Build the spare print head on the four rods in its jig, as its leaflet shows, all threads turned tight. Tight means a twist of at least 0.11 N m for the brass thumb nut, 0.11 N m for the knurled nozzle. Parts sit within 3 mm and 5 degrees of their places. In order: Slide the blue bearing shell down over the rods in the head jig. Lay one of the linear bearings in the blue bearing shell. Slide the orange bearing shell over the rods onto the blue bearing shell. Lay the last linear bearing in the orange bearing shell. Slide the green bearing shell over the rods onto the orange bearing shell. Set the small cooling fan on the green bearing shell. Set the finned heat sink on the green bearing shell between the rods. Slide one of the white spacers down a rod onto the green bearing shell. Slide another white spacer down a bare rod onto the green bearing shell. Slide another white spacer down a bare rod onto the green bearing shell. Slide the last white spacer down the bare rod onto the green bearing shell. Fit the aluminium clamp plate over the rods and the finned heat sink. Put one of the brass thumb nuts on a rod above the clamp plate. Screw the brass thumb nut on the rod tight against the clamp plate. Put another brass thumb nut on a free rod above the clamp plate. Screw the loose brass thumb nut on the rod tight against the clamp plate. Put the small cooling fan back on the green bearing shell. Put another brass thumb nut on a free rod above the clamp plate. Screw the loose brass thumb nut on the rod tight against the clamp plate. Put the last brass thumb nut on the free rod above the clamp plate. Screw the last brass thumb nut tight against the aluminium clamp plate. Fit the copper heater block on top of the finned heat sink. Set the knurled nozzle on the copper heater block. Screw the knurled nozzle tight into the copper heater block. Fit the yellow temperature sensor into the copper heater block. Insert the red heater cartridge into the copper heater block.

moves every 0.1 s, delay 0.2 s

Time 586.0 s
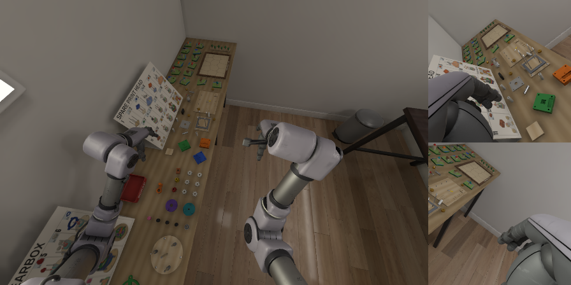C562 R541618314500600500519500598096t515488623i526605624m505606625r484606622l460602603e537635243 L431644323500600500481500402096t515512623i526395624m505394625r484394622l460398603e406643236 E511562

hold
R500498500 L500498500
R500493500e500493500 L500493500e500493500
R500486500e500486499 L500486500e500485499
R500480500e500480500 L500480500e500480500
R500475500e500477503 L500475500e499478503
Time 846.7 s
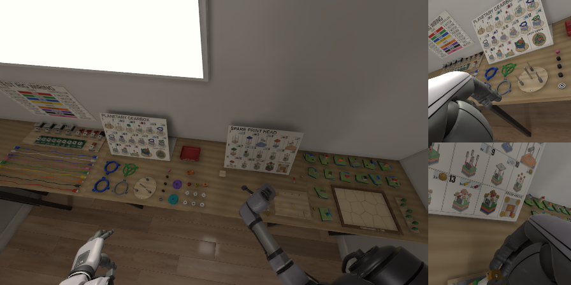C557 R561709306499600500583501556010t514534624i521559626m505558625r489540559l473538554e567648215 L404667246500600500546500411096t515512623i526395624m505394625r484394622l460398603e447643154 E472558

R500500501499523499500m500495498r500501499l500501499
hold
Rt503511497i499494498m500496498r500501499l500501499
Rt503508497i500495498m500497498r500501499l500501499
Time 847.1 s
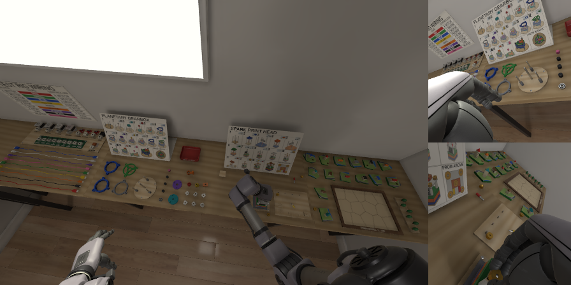C557 R562709306500600500600500496010t514534624i521559625m505558625r488542557l473539552e560650229 L404667246500600500546500411096t515512623i526395624m505394625r484394622l460398603e447643154 E472558

R500499501500497500500t501504499i500497499m500498499
R500499501500492500500t499500500i500499500m500499500r500499501l500499501
R500499500500478500500t499500500i500501500m500501500r500499501l500499501
R500498499500460500500t499500500
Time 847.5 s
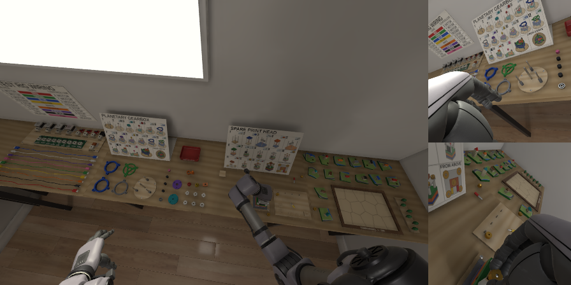C557 R562709306500600500600500497011t515533624i522559625m505559625r488543556l472540551e560650229 L404667246500600500546500411096t515512623i526395624m505394625r484394622l460398603e447643154 E472558

R500498498500448500500t500500499i500501500m500501500
R500499498500444500500t500499500i500501500m500501500
R500499499500443500500t500496500i500504500m500504500
R500499499500443501500
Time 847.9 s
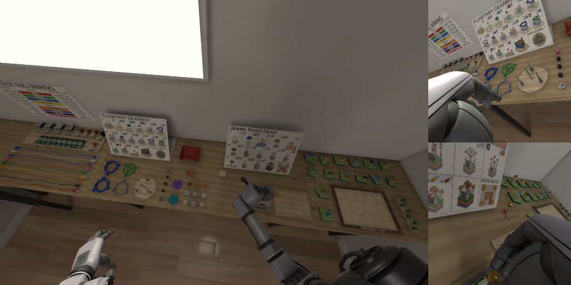C557 R561709306500600499588500547014t514531624i522561626m505560625r488542557l472539552e564648217 L404667246500600500546500411096t515512623i526395624m505394625r484394622l460398603e447643154 E472558

R501500499501442501500t500498500i500503500m500503500r500500501l500500501
R501502499501443501500m500502500r500499505l500499504
R501502499501456501500t501500500r500498506l500498505
R501500500500478501500r500499506l500499505
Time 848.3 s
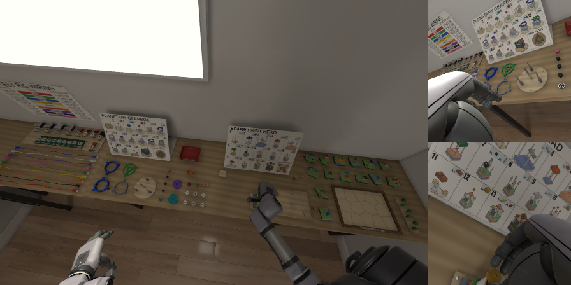C557 R561709306501600499524501597021t514528624i522564626m505564625r488542557l472539552e582643207 L404667246500600500546500411096t515512623i526395624m505394625r484394622l460398603e447643154 E472558

R499500499500494501500r500499504l500500504
Rr500500503
hold
Rt500504500i500496500m500497500r500500501
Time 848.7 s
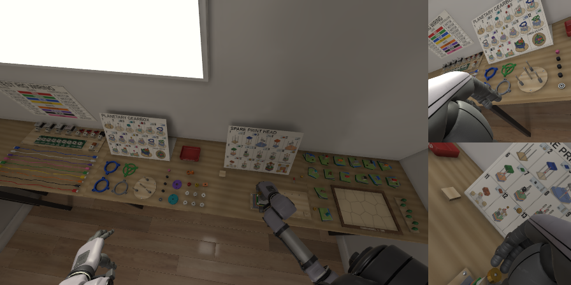C557 R562709305501600500484500599022t515528624i522565626m505565625r489540564l473538558e594639208 L404667246500600500546500411096t515512623i526395624m505394625r484394622l460398603e447643154 E472558

Rt500505500i499494500m500495500
Rt500505500i499494500m500495500
Rt500504500i500499499m500495500
Rt500499500m500495500
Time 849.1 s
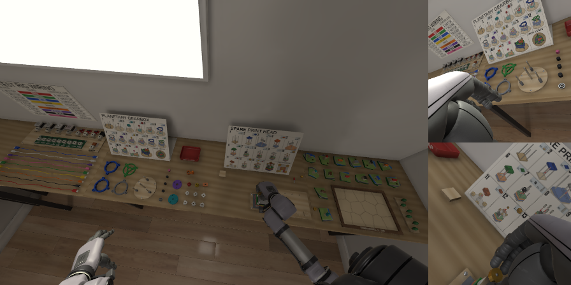C557 R561709305500600500484500599016t515531624i522562626m505562625r489540566l473538559e594639208 L404667246500600500546500411096t515512623i526395624m505394625r484394622l460398603e447643154 E472558

Rt500501500i500497500m500499500
Rt501506498i499494499m500498498r500500499
Rt501512497i499493499m500497498r500500497l500500497
R501500500499513500500t501511497m500496498
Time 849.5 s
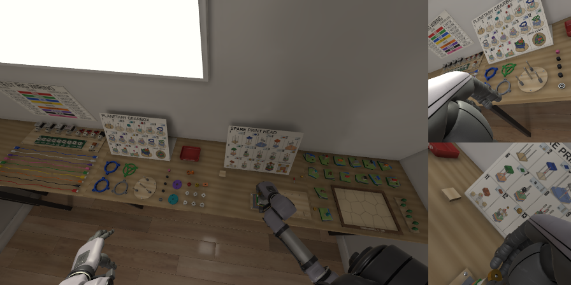C557 R561709305500600500484500599013t515532625i522561625m505559626r489540566l473538559e594639208 L404667246500600500546500411096t515512623i526395624m505394625r484394622l460398603e447643154 E472558

R500500501499537500500r500500497
R499500501500554500500i500494498r500500497l500500498
R499500501501559499500t501511497i499493498m500495498l500500498
R500500501500560499500t502512496i499493497r500500497l500500498
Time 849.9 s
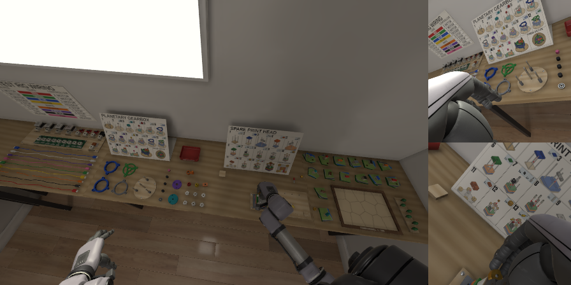C557 R562709305500600499509501600010t515534624i522559626m505559625r489540563l473538556e587641207 L404667246500600500546500411096t515512623i526395624m505394625r484394622l460398603e447643154 E472558

R499499501500561499500t502514495i499492497m500494497l500501498
R500500501500560499500r500501497l500501498
R501501501500560499500t502513496l500501498
R501500501499546499500m500494498l500501498
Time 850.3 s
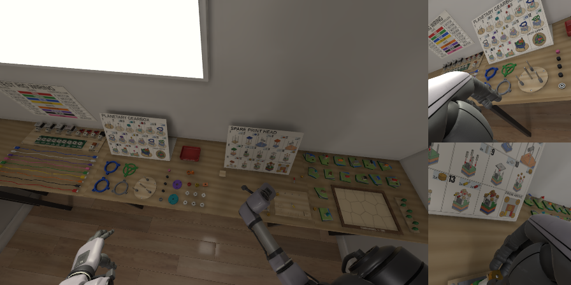C557 R561709306499600500583501556010t514534624i521559625m505559625r489540559l473538554e567648215 L404667246500600500546500411096t515512623i526395624m505394625r484394622l460398603e447643154 E472558

R500500501499523499500r500501499
hold
hold
R500500500r500501499
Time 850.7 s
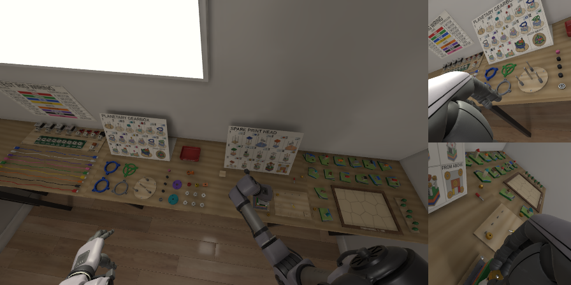C557 R562709306500600500600500496010t514534624i521559625m505559625r488541557l472540551e560650229 L404667246500600500546500411096t515512623i526395624m505394625r484394622l460398603e447643154 E472558

R500500500500497500500t501507498i500496499m500497499r500501500
R500500500500491500500t500501500i500500501m500499500r500499500
R500499499500478500500t500499500i500501500m500501500r500499501
R500499499500460501500
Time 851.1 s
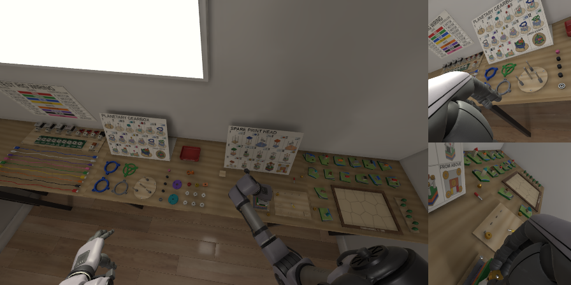C557 R562709306500600500600500497010t514534624i521559625m505559625r488542556l472540551e560650229 L404667246500600500546500411096t515512623i526395624m505394625r484394622l460398603e447643154 E472558

R500499498500448500500t500499499i500501499m500501499
R500499499500444500500t500499500m500501500
R499499500500444500500t500496500i500504500m500504500
R500499499501443501500i500504500
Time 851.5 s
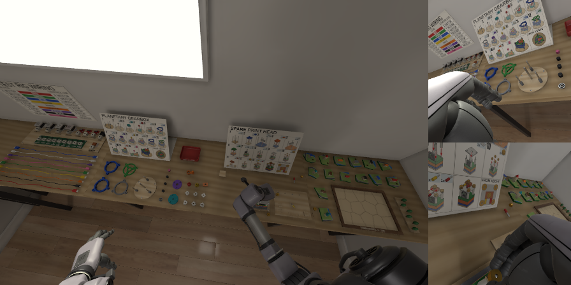C557 R562709306500600499588501547014t515532624i522561626m505560625r488541557l472540551e565648217 L404667246500600500546500411096t515512623i526395624m505394625r484394622l460398603e447643154 E472558

R501500499501443501500t500498500i500504500m500503500r500499502l500499502
R501501499501443501500m500502500r500499505l500499504
R500501500501457501500r500499506l501498505
R501500500501478501500r500500506l500499505
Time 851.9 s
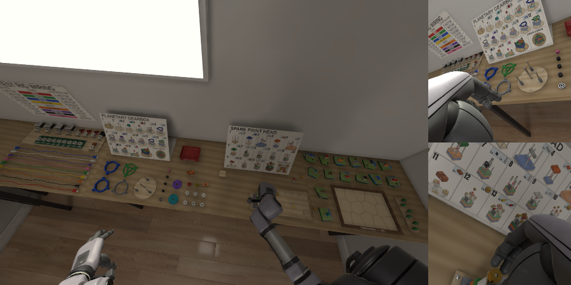C557 R562709305501600499523501597021t515528624i522565625m505564625r488541557l472539552e583643207 L404667246500600500546500411096t515512623i526395624m505394625r484394622l460398603e447643154 E472558

R500500500i500499500r500500504l500499504
hold
hold
Rt500503500i500497500m500497500r500500501l500500501
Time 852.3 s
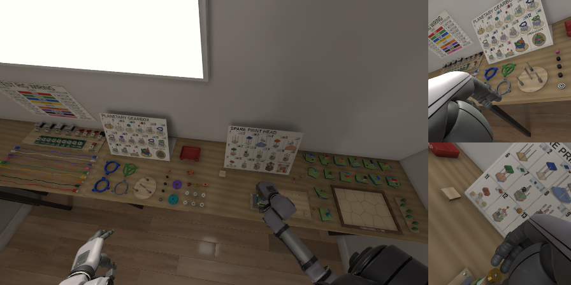C557 R562709305501600500484500599022t515528624i522566625m505565625r489540565l473538558e594639208 L404667246500600500546500411096t515512623i526395624m505394625r484394622l460398603e447643154 E472558

Rt500505500i499495500m500495500
Ri499494500m500495500
Rt500504500i499494500m500495500
Rt500502500i500499500m500495500
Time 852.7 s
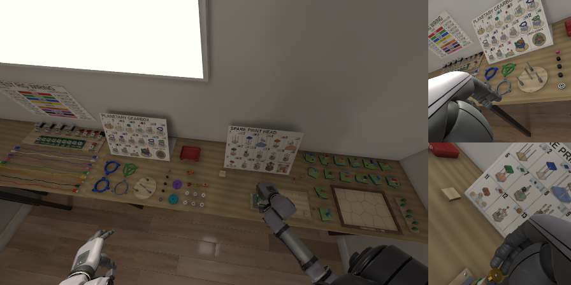C557 R562709305500600500484500599015t515532624i522561626m505561625r489540566l473537560e594639208 L404667246500600500546500411096t515512623i526395624m505394625r484394622l460398603e447643154 E472558

Rt501499500m500497500
Rt501505498i500495498m500498498r500500499l500500499
Rt501510497i499492498m500497498r500500497l500500497
R500500500499513500500t501511497m500497498
R499499500499537500500r500500497l500500497
R498499500500554500500r500500497
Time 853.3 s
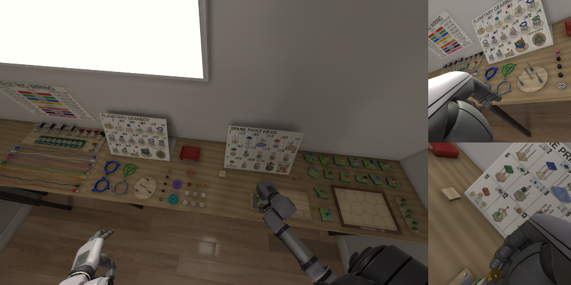C557 R562709305500600500484500599011t515533624i522559626m505558625r489540565l473537558e594639208 L404667246500600500546500411096t515512623i526395624m505394625r484394622l460398603e447643154 E472558

R498499501500559499500t502510497i499492497m500496498r500500497l500500498
R500499502500561499500t502512497m500495498r500500497l500500498
R500499502500562499500t502513496i499491497r500501497l500501498
R500499501500560499500l500501498
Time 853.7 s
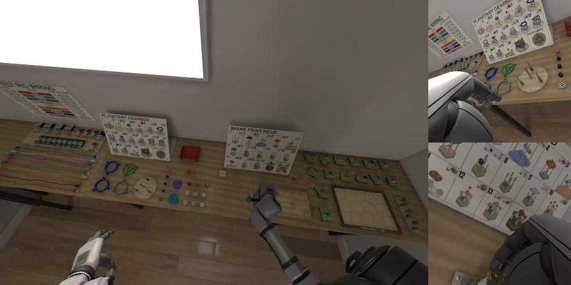C557 R561709305499600499549501587010t514533624i521559626m505558625r489540561l473537555e576645208 L404667246500600500546500411096t515512623i526395624m505394625r484394622l460398603e447643154 E472558

R500500502500560499500r500501498l500501498
R500500502500547499500t503513496r500501498
R501499501499523499500
R501500500r500501499l500501499
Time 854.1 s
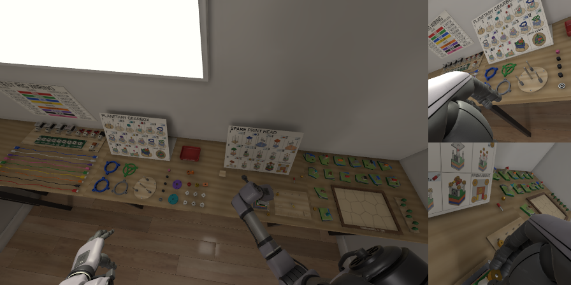C557 R561709306499600500599501516010t514534624i521559626m505558625r488541558l473538552e561650224 L404667246500600500546500411096t515512623i526395624m505394625r484394622l460398603e447643154 E472558

Rt503511497i499493498
Rt502509498m500498499l500501499
hold
Rt501507498i500495498
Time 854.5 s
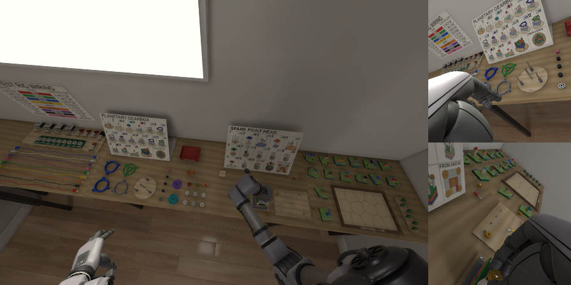C557 R562709306500600500600500496010t514533624i521559626m505558625r488543556l472539551e560650230 L404667246500600500546500411096t515512623i526395624m505394625r484394622l460398603e447643154 E472558

R500500500500495500500t501503499i500498499m500499499
R500500500500486500500t500500499i500501500m500500499
R499499499500469500500t500499500m500501500
R499498499500453500500i500501500
R499498498500445500500t500499500m500501500
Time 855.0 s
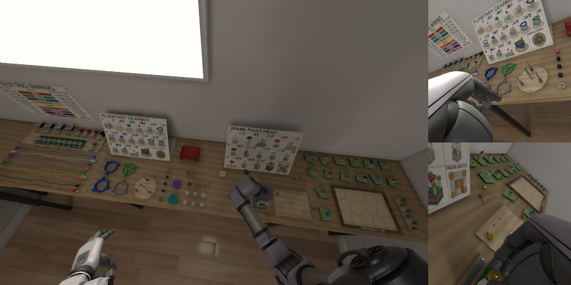C557 R562709306500600500600500505012t515532624i522560626m505558625r488543556l472540551e560650228 L404667246500600500546500411096t515512623i526395624m505394625r484394622l460398603e447643154 E472558

R500499499501443500500t500497500i500503500m500503500
R500499499501443501500t500496500i501506499m500505500r500499503l500499503
R500499499500443501500t500497500i500505499r500498506l500499504
R501501499500443501500t501500500i500502499r500498507l500499504
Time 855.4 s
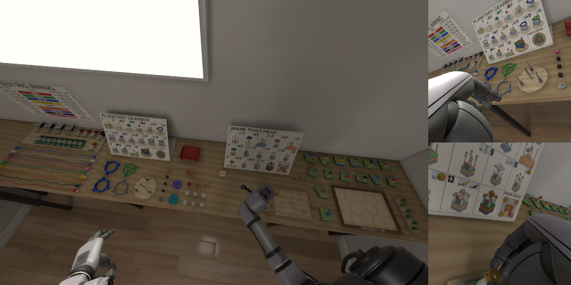C557 R561709306500600499570500572015t514531624i522562626m505560625r488543556l472540551e570647212 L404667246500600500546500411096t515512623i526395624m505394625r484394622l460398603e447643154 E472558

R501502499501447501500m500501500r500499505l500499505
R501501499501466501500i500499500r500499504l500499504
Rl500499503
R499501499500498501500
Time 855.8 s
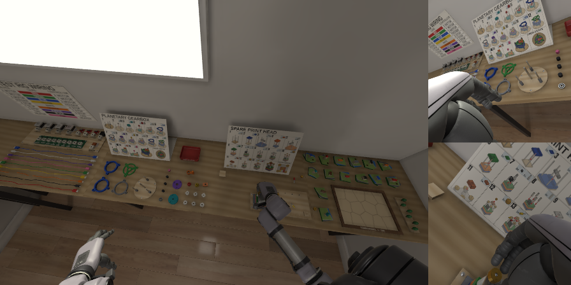C557 R561709305501600499494501600022t515529624i522566625m505564625r489540563l473538556e590640207 L404667246500600500546500411096t515512623i526395624m505394625r484394622l460398603e447643154 E472558

Rl500500501
hold
Rt500501500i500499500m500499500
Rt500505500i500496500m500496500
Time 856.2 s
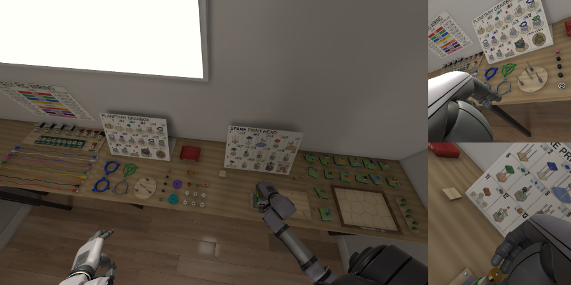C557 R561709305500600500484500599021t515529624i522565625m505565625r489540566l473537559e594639208 L404667246500600500546500411096t515512623i526395624m505394625r484394622l460398603e447643154 E472558

hold
Rt500504500i500496500m500496500
Rt500504500i500501500m500496500
Rt500504500m500501500
Rt500504499i500497499m500499499
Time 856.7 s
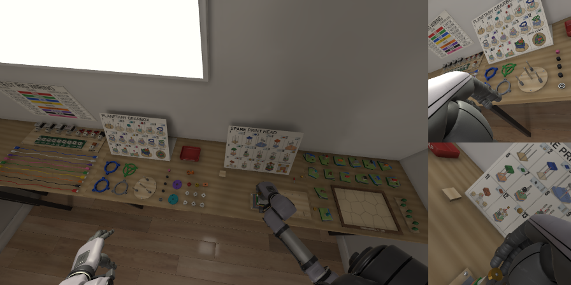C557 R561709305500600500484500599013t515533624i522562625m505561625r489540566l473538559e594639208 L404667246500600500546500411096t515512623i526395624m505394625r484394622l460398603e447643154 E472558

R500500500t501508497i500494499m500496498r500501498l500500498
R500500501500504500500t501510496i499493498m500493497r500500497
R500499501500525500500m500494498r500500497l500500497
R499499501500547500500t501510497r500500497
R498499501500557500500t501512496m500495498r500500497l500500498
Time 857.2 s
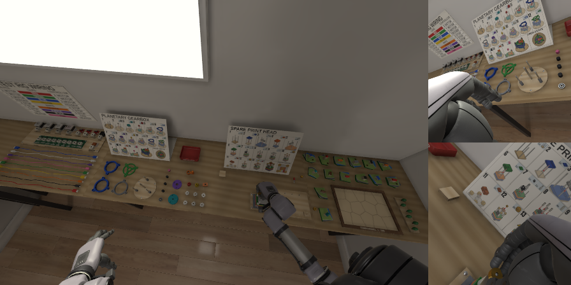C557 R562709305500600500491500600010t515535624i522561625m505560625r489540563l473538557e593639208 L404667246500600500546500411096t515512623i526395624m505394625r484394622l460398603e447643154 E472558

R499499502500561499500t502512496i500494499r500500497l500500498
R500498502500561499500m500494498r500501497l500500498
R500498502500560499500r500501497l500501498
R501499502500560499500
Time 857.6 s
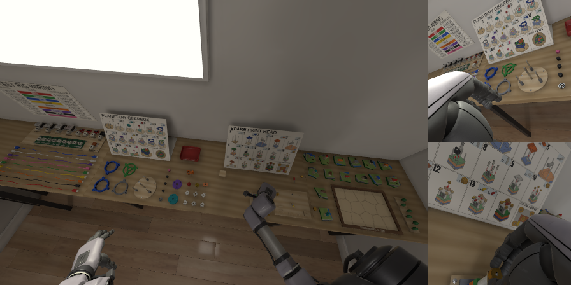C557 R561709306499600499568501573010t514536624i522561625m505559625r489540559l473538555e573645210 L404667246500600500546500411096t515512623i526395624m505394625r484394622l460398603e447643154 E472558

R500500502500557499500t503512496m500495498r500501498l500501498
R500500502499535499500
R501500501499513499500
Rt503510497m500496498r500501499l500501499
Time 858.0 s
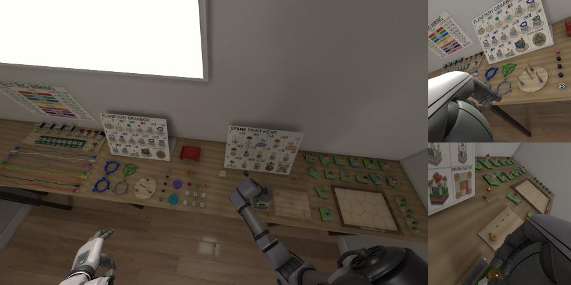C557 R561709306499600501600501500010t514535624i522561625m505559625r488542556l473539552e561650226 L404667246500600500546500411096t515512623i526395624m505394625r484394622l460398603e447643154 E472558

Rt502508498i500496499m500497499
R500500501500499500500t502507498i500497499
R500500501500494500500t500503500i500499500m500499500
R500499500500486500500t500500499i500501500m500501500r500499501l500499501
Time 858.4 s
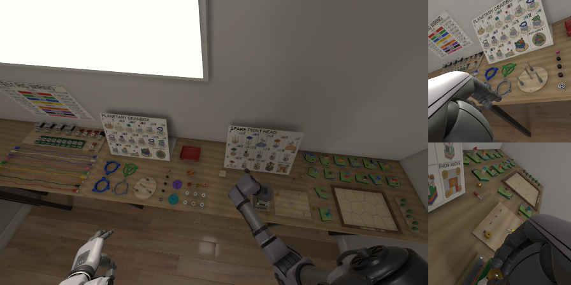C557 R562709306500600500600500495010t515535624i522561625m505559625r488543555l472540551e560650230 L404667246500600500546500411096t515512623i526395624m505394625r484394622l460398603e447643154 E472558

R500499499500469500500
R499498498500453500500t500500499i500501500m500501500
R499498498500445500500t500499500i500501500m500501500
R500499499500443500500t500497500i500503500m500503499
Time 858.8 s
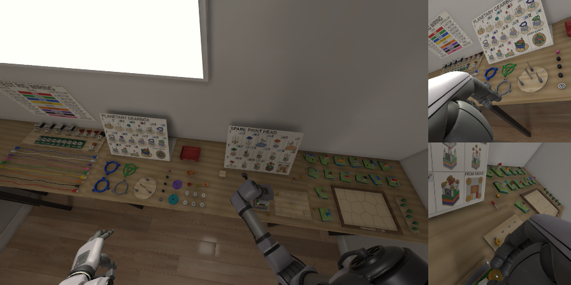C557 R561709306500600499596500528013t515533624i522562626m505561625r488542556l473539552e561650224 L404667246500600500546500411096t515512623i526395624m505394625r484394622l460398603e447643154 E472558

R500499500501444501500i500503500m500503499
R500499499501443501500m500503500r500500502l500500501
R501501498500443501500t500498501r500499505l500499504
R501502499500447501500r500498506l500499505
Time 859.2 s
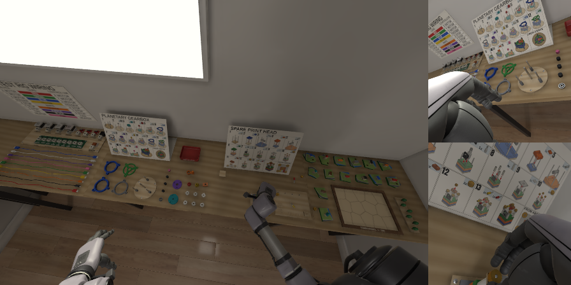C557 R561708306501600499544501590019t515531624i522565626m505564624r488542556l473539552e574645209 L404667246500600500546500411096t515512623i526395624m505394625r484394622l460398603e447643154 E472558

R501501500501467501500r500499506l500499505
R500500500501487501500r500500504
Rr500500503l500500502
hold
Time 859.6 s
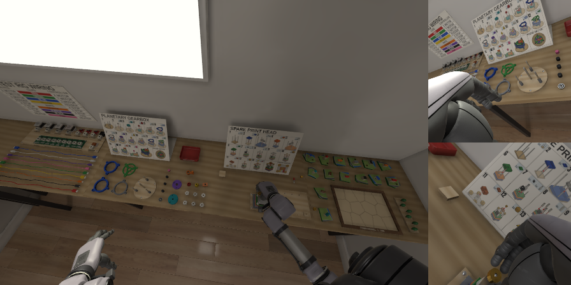C557 R562709305501600500485500599021t515529625i522565626m505565625r489540564l473538558e593640208 L404667246500600500546500411096t515512623i526395624m505394625r484394622l460398603e447643154 E472558

Rt500503500i500497500m500499501l500500501
Rt500506500i499494500m500496501
Rt500506500i499494500m500495500
Rt500506500i499493500m500494500
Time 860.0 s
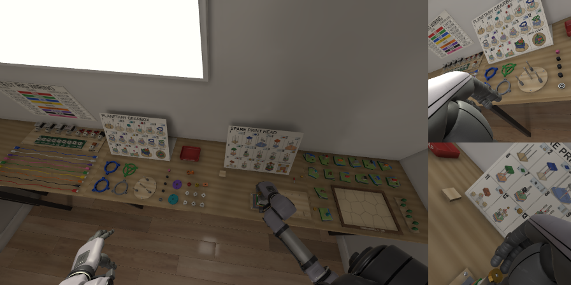C557 R561709305500600500484500599019t515530625i522564626m505564626r489540566l473538559e594639208 L404667246500600500546500411096t515512623i526395624m505394625r484394622l460398603e447643154 E472558

Rt500501499i500498499m500494499
Rt501505498i500496498m500498498
Rt501511497i500494498m500497498r500500498l500500498
Rt501513496m500497498r500500497
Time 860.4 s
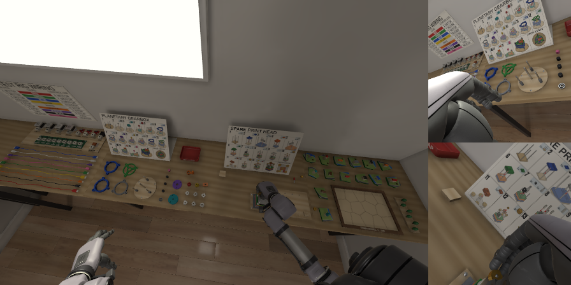C557 R561709305500600500484500599012t514532625i522560626m505559626r489540566l473538560e594639208 L404667246500600500546500411096t515512623i526395624m505394625r484394622l460398603e447643154 E472558

R500500500500504500500m500496498r500500497l500500497
R500500501499525500500t501511497r500500497
R500499501500547500500i499493498m500495498r500500497l500500498
R499499501500558500500r500500497l500500498
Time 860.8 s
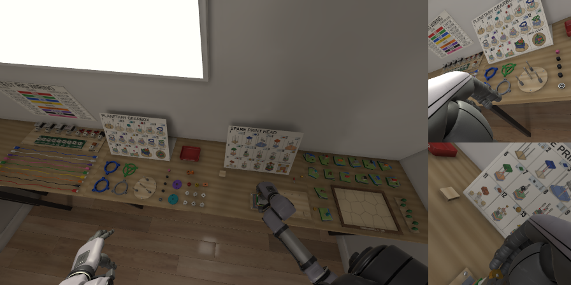C557 R562709305500600500490500599010t515535624i522560626m505560625r489540563l473538557e593639208 L404667246500600500546500411096t515512623i526395624m505394625r484394622l460398603e447643154 E472558

R500499501500560499500t502513496m500494498r500501497l500500498
R500499502500561499500t503514495i499493497m500493497r500501497l500501498
R500500501500561499500l500501498
R501500501500560499500r500501498l500501498
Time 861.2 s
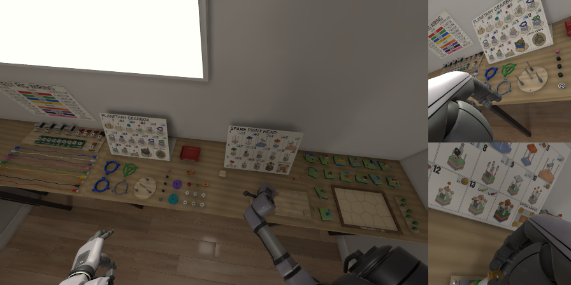C557 R561709306499600499568501573010t514535624i521559626m505560625r488541559l473538554e573645210 L404667246500600500546500411096t515512623i526395624m505394625r484394622l460398603e447643154 E472558

R501500501499557499500
R501500501499535499500
R500500501499514499500r500501499l500501499
hold
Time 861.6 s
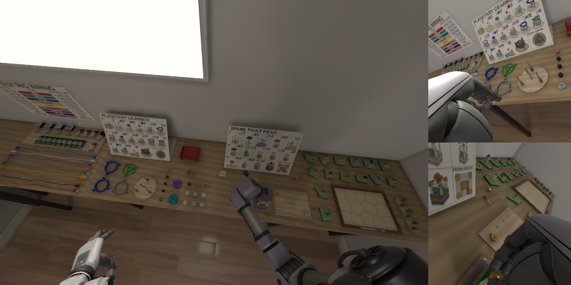C557 R562709306499600501600501500009t514535624i521558625m505560625r488542556l473539552e561650226 L404667246500600500546500411096t515512623i526395624m505394625r484394622l460398603e447643154 E472558

R500500500
R501500500500499500500t502510497i500495499m500495498
R500500500500494500500t501504499i500498499m500498499
R500500499500486500500t500499500i500500499m500501500
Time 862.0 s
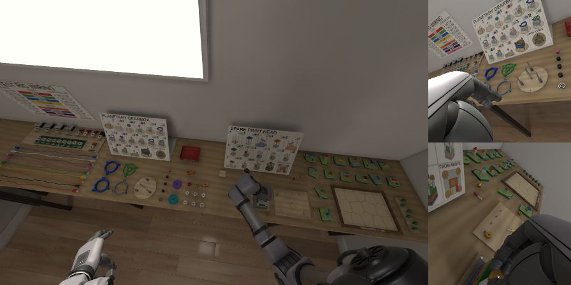C557 R562709306500600500600500495009t514535624i521558625m505560625r488543555l472540551e560650230 L404667246500600500546500411096t515512623i526395624m505394625r484394622l460398603e447643154 E472558

R500499498500470500500i500501500
R500498498500454500500m500501500
R500498498500446500500t500499500i500501500m500501500
R500499499500446500500t500498500i500503500m500503500
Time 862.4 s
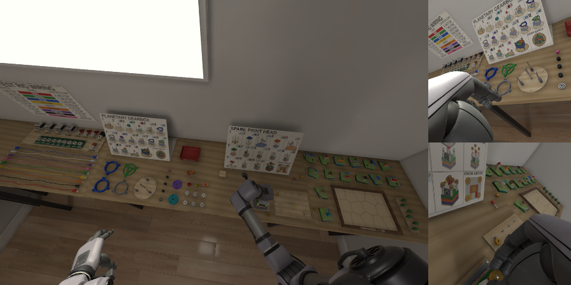C557 R561709306500600500596500528013t515533624i522560625m505562625r488543555l472540551e561650224 L404667246500600500546500411096t515512623i526395624m505394625r484394622l460398603e447643154 E472558

R500499499500445501500t500496500i500504500m500504500
R500499499501444501500i500503500m500502500
R501501499501444501500i500502500m500501500r500498504l500499503
R501502499501449501500r500497506l500499504
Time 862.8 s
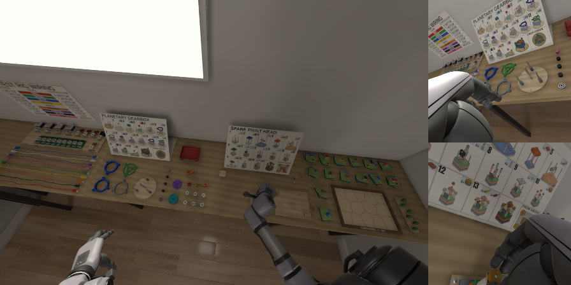C557 R561709306500600498547501588019t515530624i522564626m505565625r488543555l472540551e573645209 L404667246500600500546500411096t515512623i526395624m505394625r484394622l460398603e447643154 E472558

R500501500501467501500r500497507l500499505
Rr500499506l500499504
R499500500l500499504
Rr500501503
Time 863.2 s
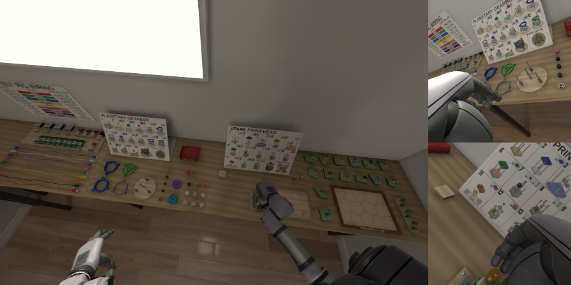C557 R562709305501600500489500599021t515529624i522565625m505565625r489539562l473538556e592640207 L404667246500600500546500411096t515512623i526395624m505394625r484394622l460398603e447643154 E472558

hold
hold
Rt500502500i500498500m500498500
Rt500505500i499494500m500495500
Rm500495500
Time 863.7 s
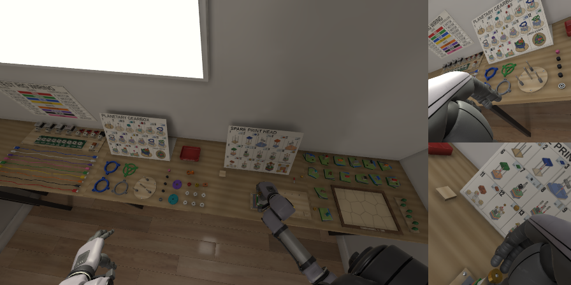C557 R562709305500600500489500599021t515529624i522565625m505565625r489540566l473538559e592640208 L404667246500600500546500411096t515512623i526395624m505394625r484394622l460398603e447643154 E472558

Rt500505500i499494500m500495500
Rt501500500i500499500m500495500
Rt501502499i500497499m500499499
Rt502516494i499491496m500493496r500500498l500500499
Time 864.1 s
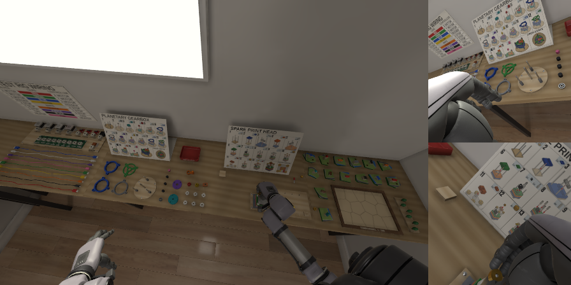C557 R562709305500600500490500599012t514532625i522560626m505560626r489540566l473538559e592640208 L404667246500600500546500411096t515512623i526395624m505394625r484394622l460398603e447643154 E472558

Rt503528489i499485495m500489494r500500497l500500497
Rt503528488i499485494m500488494r500500497
Ri499485494m500488494r500500497l500500498
Rt503527488i499484493r500500497l500500498
Rr500500497l500500498
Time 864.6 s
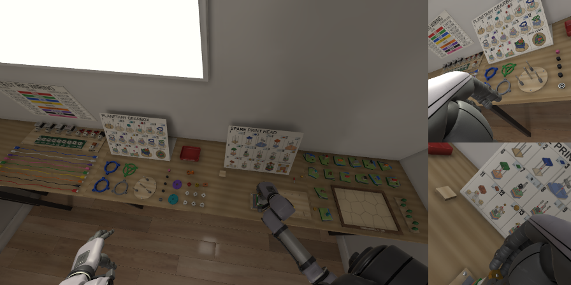C557 R562709305500600500490500599009t515535624i521559626m505558625r489540563l473538557e592640208 L404667246500600500546500411096t515512623i526395624m505394625r484394622l460398603e447643154 E472558

Rt504527488r500500497l500500498
Rt505525489i499485494r500501497l500501498
hold
R500499500500501500500r500501498l500501498
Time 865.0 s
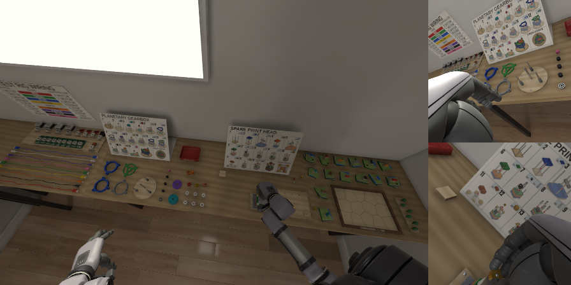C557 R562709305500600500490500599008t513535624i521559625m505558625r489540560l473538554e592640208 L404667246500600500546500411096t515512623i526395624m505394625r484394622l460398603e447643154 E472558

R500500500500508500500
R500500500500516500500
R499500500500520500500r500501499l500501499
R500500501500520500500
